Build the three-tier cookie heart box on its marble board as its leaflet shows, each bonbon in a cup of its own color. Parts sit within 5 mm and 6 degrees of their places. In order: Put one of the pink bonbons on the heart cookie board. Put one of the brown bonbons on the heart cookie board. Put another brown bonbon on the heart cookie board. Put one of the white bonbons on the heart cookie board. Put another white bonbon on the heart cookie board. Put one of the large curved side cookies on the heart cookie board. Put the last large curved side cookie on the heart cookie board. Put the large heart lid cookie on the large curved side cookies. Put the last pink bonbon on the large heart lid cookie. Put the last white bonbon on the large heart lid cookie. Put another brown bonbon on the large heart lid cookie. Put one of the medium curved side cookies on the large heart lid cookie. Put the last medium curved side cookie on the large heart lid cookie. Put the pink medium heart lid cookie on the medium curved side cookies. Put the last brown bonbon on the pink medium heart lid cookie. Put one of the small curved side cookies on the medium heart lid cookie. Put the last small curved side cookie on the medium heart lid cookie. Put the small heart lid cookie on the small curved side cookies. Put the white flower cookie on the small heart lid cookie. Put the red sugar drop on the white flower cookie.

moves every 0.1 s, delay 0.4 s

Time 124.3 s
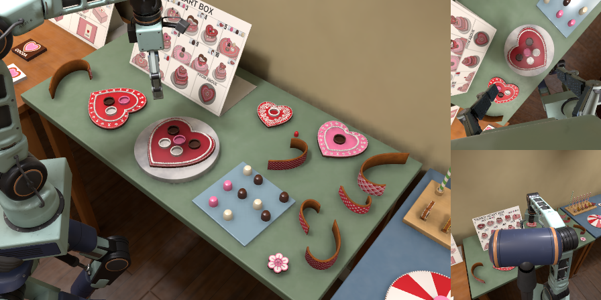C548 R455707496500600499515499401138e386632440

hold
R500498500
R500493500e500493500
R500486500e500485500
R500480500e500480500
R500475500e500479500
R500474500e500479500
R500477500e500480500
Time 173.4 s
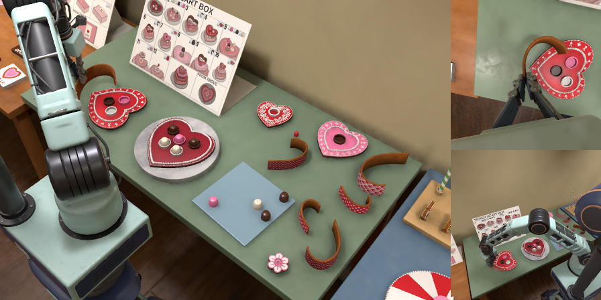C548 R385749550503599514597500476006e402628468

R541495465
R541496465499499500500
R541497465
R541498465499499499500
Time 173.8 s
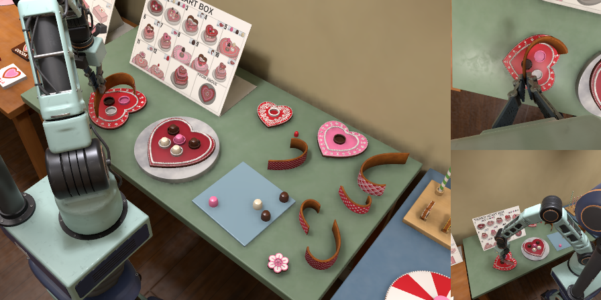C548 R405746532503599514597500478006e412616458

R541500465499499499500
R540503466499498500500
R537507469
R532510473
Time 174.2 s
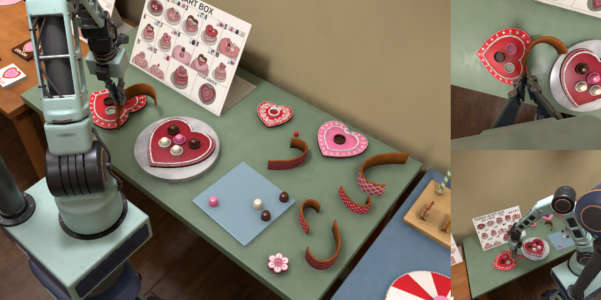C548 R423744517502599514598501480006e422609448

R521512482500500499500
R510511491
R503507498
hold
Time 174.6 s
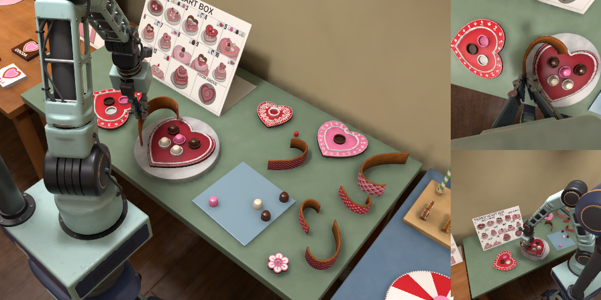C548 R440745502501599513598501482006e430605441

R500500500
hold
hold
R500501500500499499500
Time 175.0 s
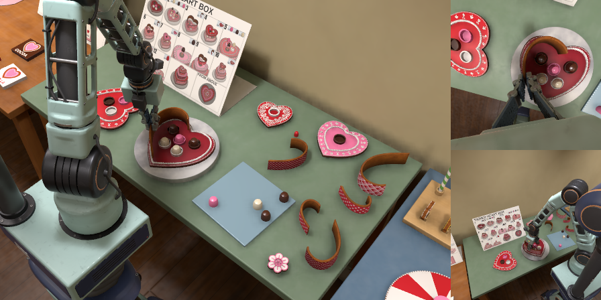C548 R446749497502599513598501482006e434606441

R500503499
R500504499500499499500
R501504500
R500504500
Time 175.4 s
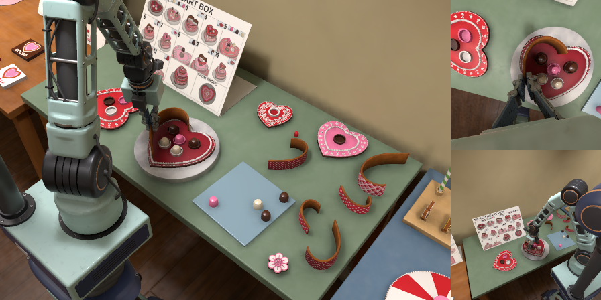C548 R446750497502599513598500482006e433606442

R500504500
hold
R500501500500500500510
hold
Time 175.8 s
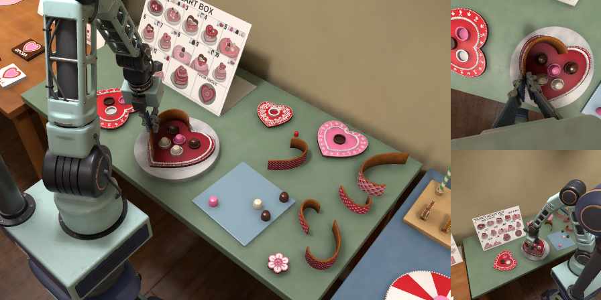C548 R446751497503599513599499483006e433606443

hold
hold
hold
hold
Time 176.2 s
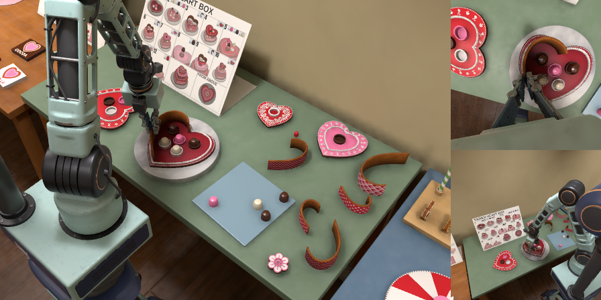C548 R446752497503599513599499483012e433607444

R500494500
R500486500
R500476500
R501470500
R508474498501502500500
R518483497501503500500
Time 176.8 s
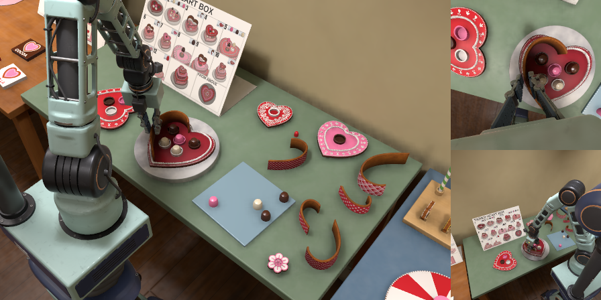C548 R446751497503599513599499483016e433606443

R532492495500505500500
R544498494501508500503
R551502493501509500500
R553503492501509499500
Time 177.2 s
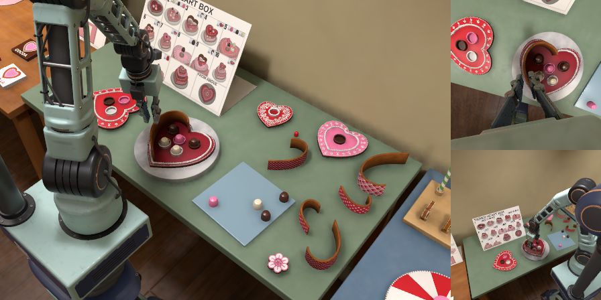C548 R448740496504599514598499482016e432602433

R553504491501510499500e514505508
R553503492501510499500
R553504492501509499500
R553505491501509499500
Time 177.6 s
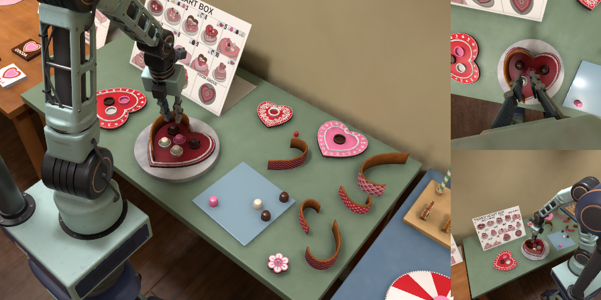C548 R465738494505599515596500472019e436602432

R552505491501509499500
R552505492502510498500
R553505492502510498500
R553505492501509499500
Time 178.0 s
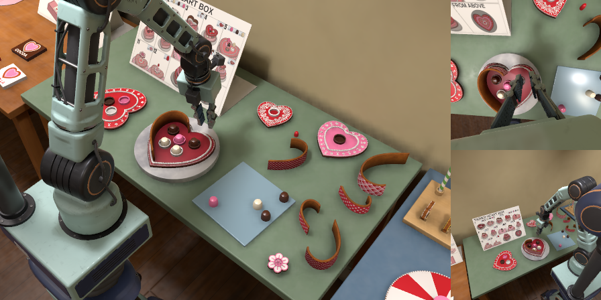C548 R489740490507599515591500459019e445605435

R552505492501509499500
R552506492501509498500
R553505491501509498500
R553505491501510499500
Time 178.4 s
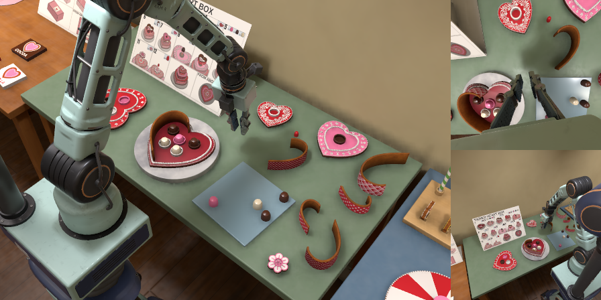C548 R512742486511598516584500446019e455609438

R552505492502510498500
R551506492501509498500
R552505492501509498500
R553505492501509498500
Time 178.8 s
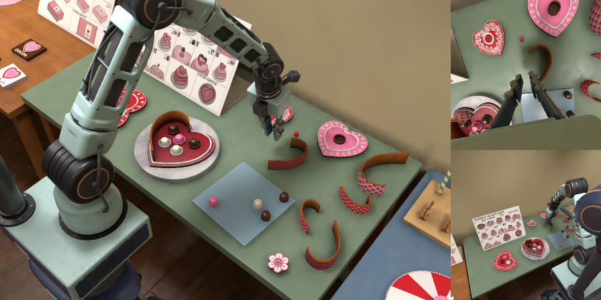C548 R535745483514598516576500435019e467616441

R552505492501509498500
R552504492501509498500
R553504492502510498500
R552504492502509498500
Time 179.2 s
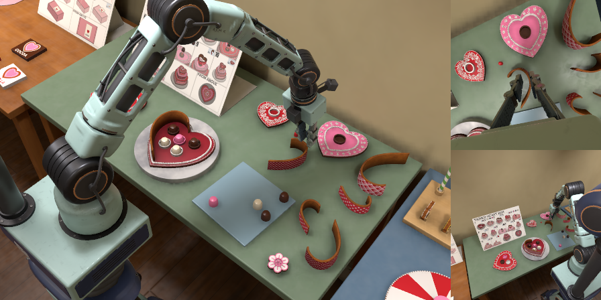C548 R555747479517597515567500426019e479626443

R548503492501508498500
R543502494501508498500
R532501496501506498500
R519500497500503499500
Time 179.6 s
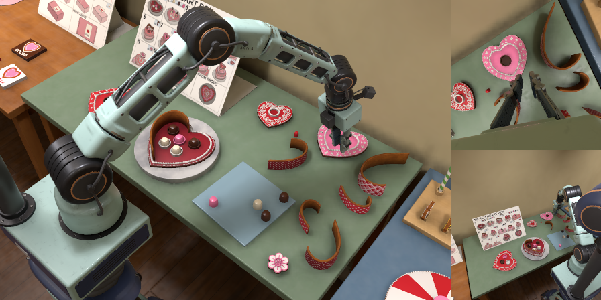C548 R581749475521597513555500416019e491640444

R509499499500501499500
hold
hold
hold
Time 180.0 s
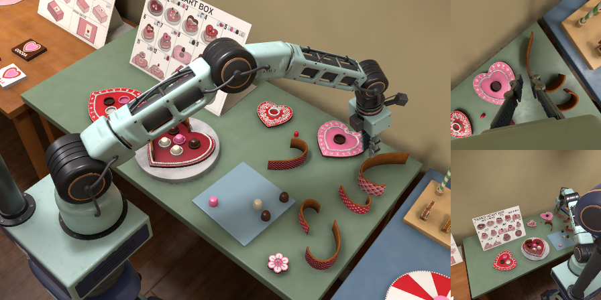C548 R597751473523597512546500411019e501655442

hold
hold
R500505500
R500511500500501500500
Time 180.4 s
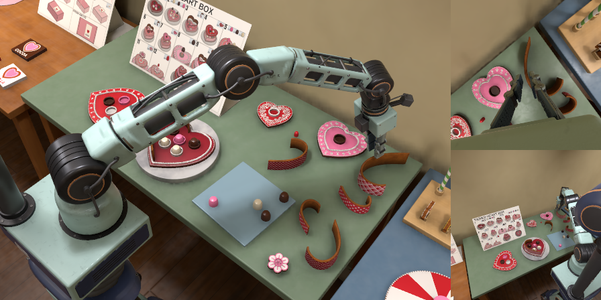C548 R601751472524596512544500410019e502658442

R500516500
R500517500
R500515500
R501511500
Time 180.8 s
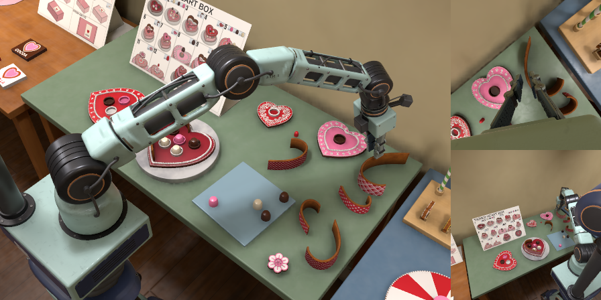C548 R601752472524596512544500410019e502658442

R500507500
R500503500
hold
R500500500501500500488
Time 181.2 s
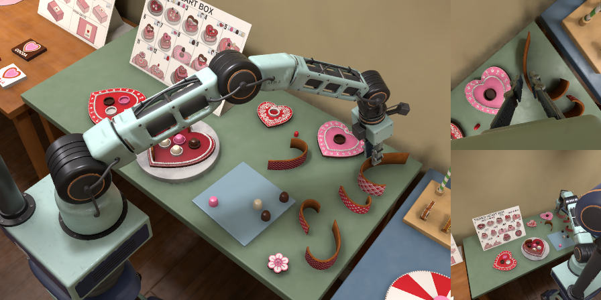C548 R601759472524596511543500410019e504661442

hold
hold
hold
hold
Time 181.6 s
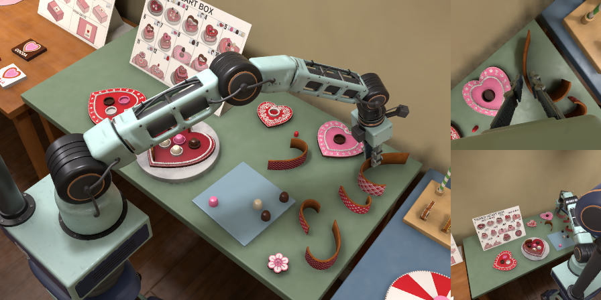C548 R601760472524596512543500410019e504662442

hold
R499494500
R496487500500497500500
R485479500500489500500
R472476500499480500500e485460495
R461477502500473499500
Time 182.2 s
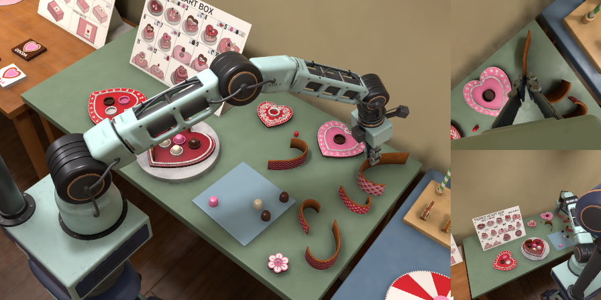C548 R601760472524596512543501410006e504662442

R454482503500468500500
R452486501499466501500
R452489501499465501500
R451490502500464501500
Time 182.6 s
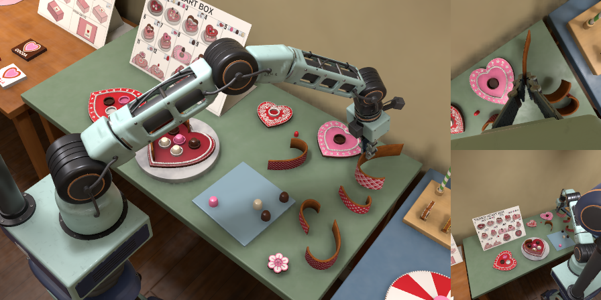C548 R597754472523596515553501415006e500651440

R452491502500465501500
R452493501500465501500
R450495501500464501500
R451495501499464501500
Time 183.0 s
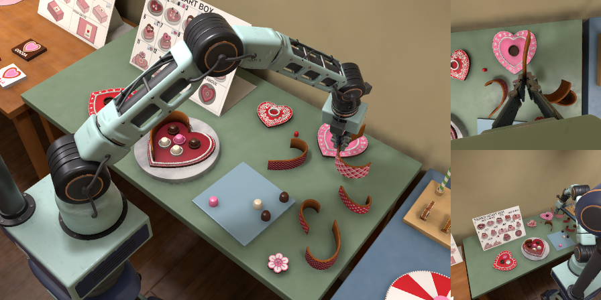C548 R574746473513596525590499456006e493634432

R452495501499464501500
R451496502500464501500
R451497501500465501500
R451498501500465501500
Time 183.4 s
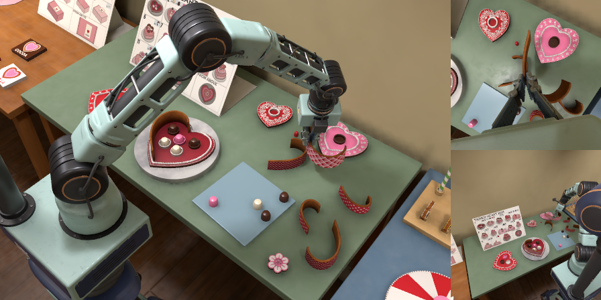C548 R555742474500596528600500501006e487625424

R452499501499465501500
R452500500499465501500
R452500501500465501500
R450502501500465501500
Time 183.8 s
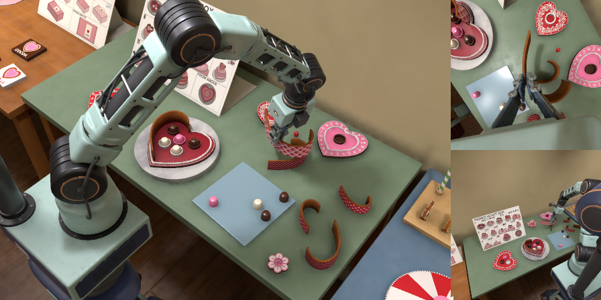C548 R534740475486596523585500553006e483619421

R451503501500465500500e486493509
R452504501499465500500
R452506501499465501500
R457510500500468501500
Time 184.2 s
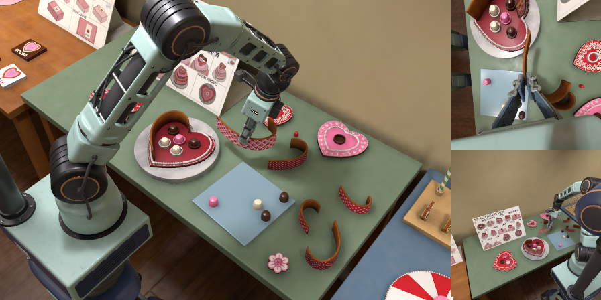C548 R510740475474596510540501592006e478616421

R463513500500473500500
R475513500500482500500
R487512501500491501500
R496507500500497501500
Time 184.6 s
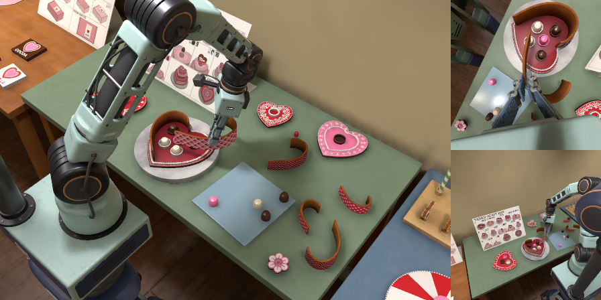C548 R488742475473596495487501599006e472613426

hold
hold
hold
R501500501
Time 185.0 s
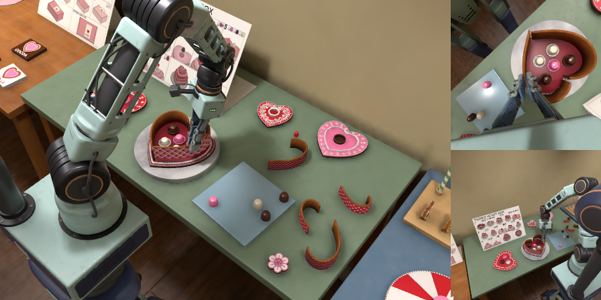C548 R477747475475596487459501591006e472614430

R499502502
R498503503
R498504503
R499505501
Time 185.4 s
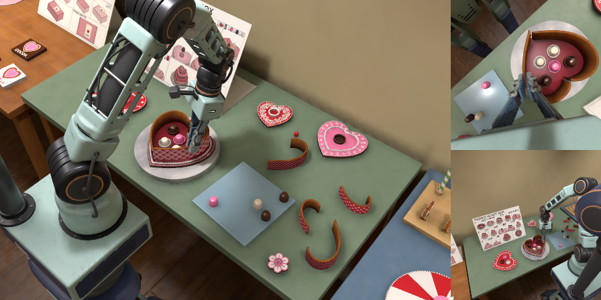C548 R477748475475596487459501591006e472615430

R500505500
R500505500
R500504501
R500503500
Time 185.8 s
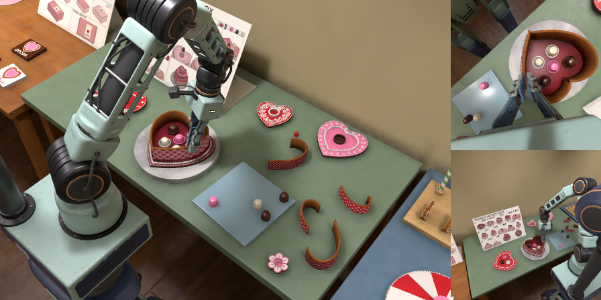C548 R476749477475596487459501591006e473615431

R500502500500500500511
hold
hold
hold
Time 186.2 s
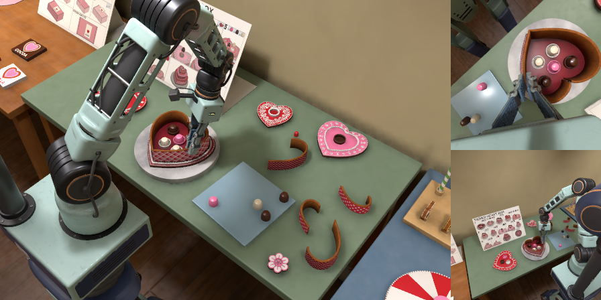C548 R476751477475596487459501591006e474617432

hold
hold
R500494500
R500486500500501500500
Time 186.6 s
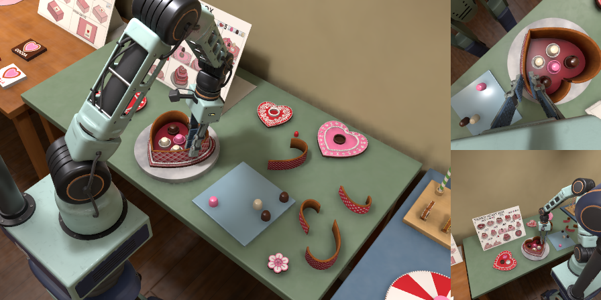C548 R476752477475596487459501591017e474617433

R498477501500502500500
R495471504500504500500
R488472513500510499500
R480478522501517497540
R472486529501524496540
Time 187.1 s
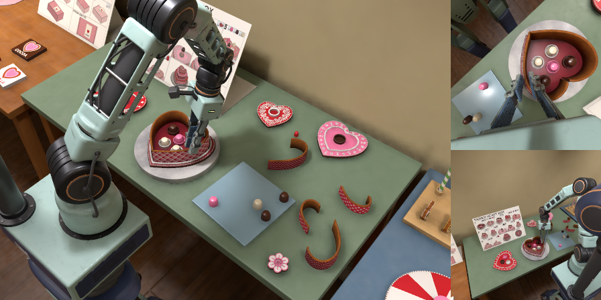C548 R476748477475596488460501591017e473615431

R467493533501528496540
R466498535500529497540
R466502536500530497540
R466505536500531496539
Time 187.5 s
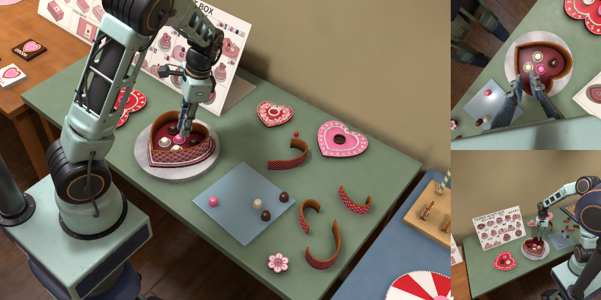C548 R469737484476597493478501598021e464609428

R466507535500530496500
R467508535499530496500
R467510535498530496500
R467511534498529496500
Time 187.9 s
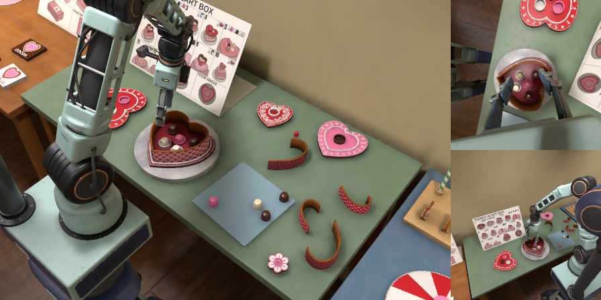C548 R455737499481598503523501597074e455607433

R466512534498529497500
R467513534498529497500
R467515533497529498500
R467516533497529498500e467522533
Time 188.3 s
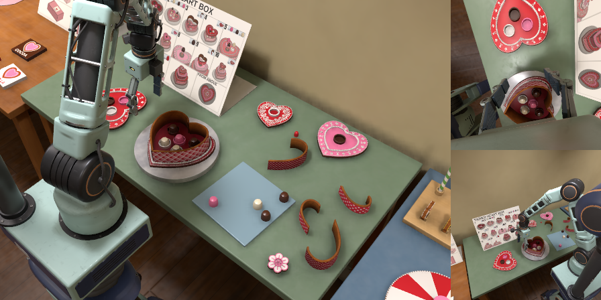C548 R440741514490599507563501578091e446609444

R469517532497528498500
R470518530497526499500
R475518526497522499500
R483515517499515500500
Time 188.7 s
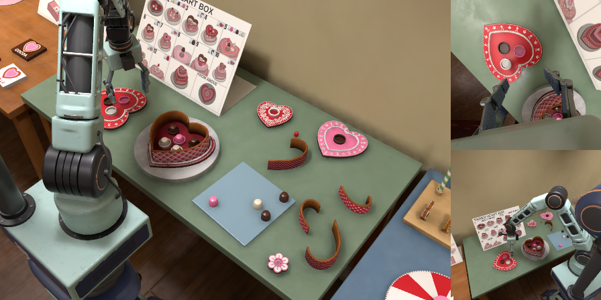C548 R425747529497600504590501544091e434616459

R491511509500508500500
R497505503
hold
hold
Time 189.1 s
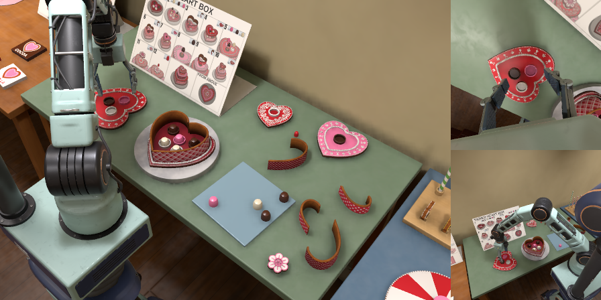C548 R413755541501600499600500509091e422628472

hold
hold
R500505500
R501509500
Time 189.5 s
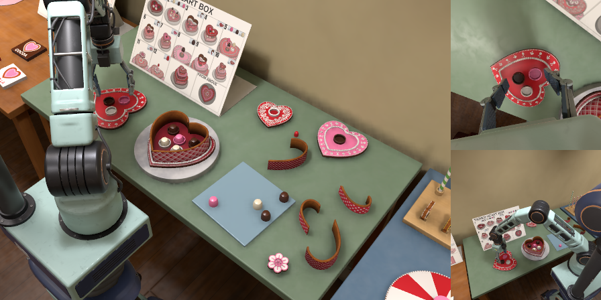C548 R412757543501600499600500505091e420631475

R501512500
R501512500
R500510499
R500508499
